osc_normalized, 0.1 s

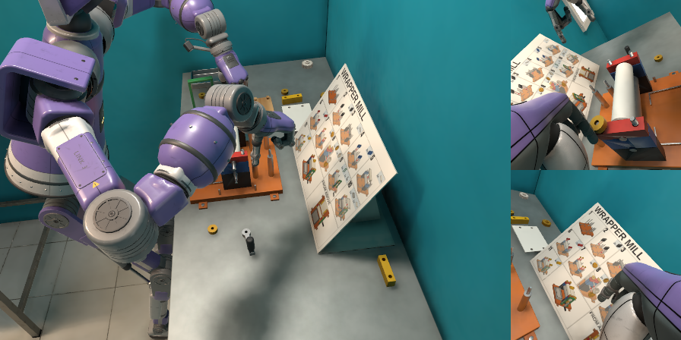R 466 -179 232, 0 0 -100, 86 50 0, 61, tips 15 -6 125, 15 99 126, 6 43 74, -10 40 66. L 382 140 157, 0 0 -100, -50 87 0, 35, tips 15 -9 124, 15 -76 125, 6 -43 74, -10 -41 66. Base. Camera 408 -871 878, 1 70 -71, 99 -9 -7

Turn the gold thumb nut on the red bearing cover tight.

[0.000, 0.000, 0.000, 0.000, 0.000, 0.000, -0.28, 0.000, 0.000, 0.000, 0.000, 0.000, 0.000, 0.000, 0.000, 0.000, 0.000, 0.000, 0.000, -0.019, -0.047, -0.002, 0.000, 0.000, 0.000, 0.20, 0.000, 0.000, 0.000, 0.004, -0.015, -0.002, 0.000, 0.000, 0.000, 0.000, 0.000, 0.000, 0.000, 0.000, 0.000]
